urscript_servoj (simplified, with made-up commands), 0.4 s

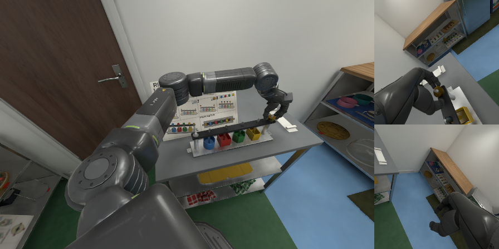R joints 140 71 -104 103 -89 82 -148, 474 -370 323, 0 0 -100, 100 0 0, 12, tips 14 28 125, 15 66 126, 6 43 74, -10 41 66, -22 39 60. L joints 95 39 -86 80 79 -58 17, 633 164 125, 0 1 -100, -89 46 0, 33, tips 14 -23 124, 23 -71 125, 6 -71 125, -10 -42 59, -22 -41 54. Torso joints 229. Base. Head 50 41. Camera 97 64 520, 42 58 -70, 76 -64 -8
right: servoj([2.4499, 1.2381, -1.8180, 1.7989, -1.5577, 1.4361, -2.5851])
right: rq_move(224)
right: set_thumb([0.014, 0.028, 0.125])
right: set_index([0.015, 0.066, 0.126])
right: set_middle([0.006, 0.043, 0.074])
right: set_ring([-0.010, 0.041, 0.066])
right: set_little([-0.022, 0.039, 0.060])
left: servoj([1.6648, 0.6725, -1.5084, 1.4041, 1.3748, -1.0072, 0.2958])
left: rq_move(167)
left: set_thumb([0.014, -0.023, 0.124])
left: set_index([0.023, -0.071, 0.125])
left: set_middle([0.006, -0.071, 0.125])
left: set_ring([-0.010, -0.042, 0.059])
left: set_little([-0.022, -0.041, 0.054])
set_torso([0.229])
set_base([0.000, 0.000, 0.0000])
set_head([0.8735, 0.7123])

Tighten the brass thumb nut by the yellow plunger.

right: set_thumb([0.015, 0.028, 0.125])
right: set_little([-0.021, 0.039, 0.059])
left: servoj([1.7105, 0.5443, -1.5788, 1.4625, 0.9922, -1.3695, 1.2622])
left: rq_move(165)
left: set_thumb([0.015, -0.023, 0.124])
left: set_index([0.023, -0.072, 0.125])
left: set_ring([-0.010, -0.040, 0.065])
left: set_little([-0.021, -0.039, 0.058])
set_base([0.000, 0.000, 0.0002])
set_head([0.8716, 0.7124])
